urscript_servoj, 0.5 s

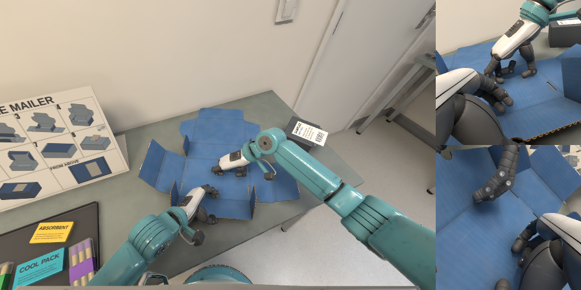R joints 40 18 -47 83 62 -68 -49, 455 -41 -2, 1 0 -100, 8 100 0, 26, tips 14 19 106, 16 76 106, 6 44 73. L joints -9 17 -36 124 1 -49 51, 332 9 27, 4 -58 -81, -100 2 -6, 60, tips 15 -10 125, 21 -84 126, 4 -84 125. Torso joints 313. Base. Head 0 52. Camera 139 0 582, 62 0 -79, 0 -100 0
servoj([0.6907, 0.3228, -0.8240, 1.4481, 1.0796, -1.1825, -0.8558]) # right
rq_move(187) # right
set_thumb([0.014, 0.019, 0.106]) # right
set_index([0.016, 0.076, 0.106]) # right
set_middle([0.006, 0.044, 0.073]) # right
servoj([-0.1496, 0.3005, -0.6273, 2.1648, 0.0232, -0.8603, 0.8859]) # left
rq_move(96) # left
set_thumb([0.015, -0.010, 0.125]) # left
set_index([0.021, -0.084, 0.126]) # left
set_middle([0.004, -0.084, 0.125]) # left
set_torso([0.313])
set_base([0.000, 0.000, 0.0000])
set_head([-0.0001, 0.9079])

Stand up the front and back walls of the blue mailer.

servoj([0.6753, 0.3168, -0.8268, 1.4124, 1.0890, -1.1615, -0.8871]) # right
rq_move(179) # right
set_thumb([0.016, 0.017, 0.107]) # right
set_index([0.016, 0.078, 0.107]) # right
servoj([0.0246, 0.2943, -0.6188, 2.1582, 0.1931, -1.0421, 0.8576]) # left
set_thumb([0.015, -0.009, 0.125]) # left
set_index([0.021, -0.085, 0.126]) # left
set_middle([0.004, -0.085, 0.125]) # left
set_base([0.000, 0.000, -0.0004])
